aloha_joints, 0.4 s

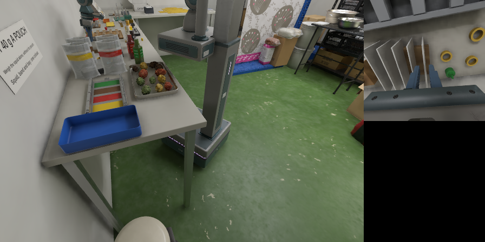R joints -23 64 15 61 -12 48 -18, 663 363 909, 10 14 -98, -81 59 0, 20. Torso joints 601. Base. Camera -574 931 1236, 46 -59 -66, -78 -62 0
[-0.396, 1.112, 0.259, 1.058, -0.217, 0.836, -0.312, 0.18, 0.601, 0.000, 0.000, 0.000]

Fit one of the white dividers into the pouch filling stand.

[-0.402, 1.166, 0.252, 1.043, -0.222, 0.794, -0.313, 0.18, 0.601, 0.000, 0.000, 0.000]
